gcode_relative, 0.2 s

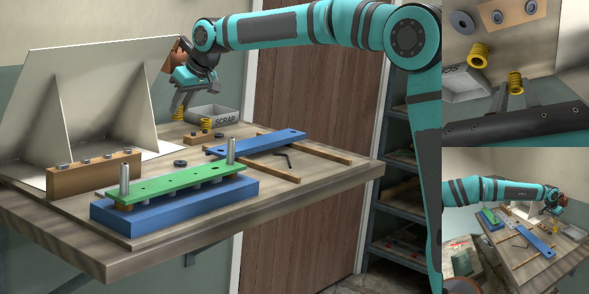R 849 305 75, 42 19 -89, -41 91 0, 28. Base. Camera -734 896 493, 87 -39 -29, -39 -92 7

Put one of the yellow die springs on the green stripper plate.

G91 G1 X-45.4 Y-13.6 Z9.2 A0.0 B-0.2 C-0.3 S0.2
